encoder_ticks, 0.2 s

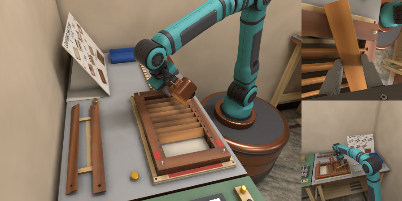R joints -27 12 96 0 103 -89, 587 269 94, -46 -24 -86, -77 -38 52, 33. Camera 793 966 607, -13 -77 -62, -99 16 2
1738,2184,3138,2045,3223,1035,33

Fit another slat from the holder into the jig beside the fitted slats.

1668,2225,3097,1975,3271,910,0
